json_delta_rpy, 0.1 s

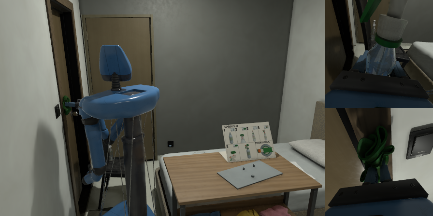R 428 150 1286, 61 78 17, -79 62 -1, 13. L 356 -18 634, 47 -87 -18, -88 -47 -1, 56. Base. Camera -1222 1196 1735, 55 -79 -27, -82 -57 -2

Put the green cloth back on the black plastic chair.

{"right": {"position": {"x": -0.4, "y": -0.2, "z": -21.1}, "rotation": {"roll": -0.8, "pitch": 0.7, "yaw": 0.0}, "grip": 0.08}, "left": {"grip": 0.49}}
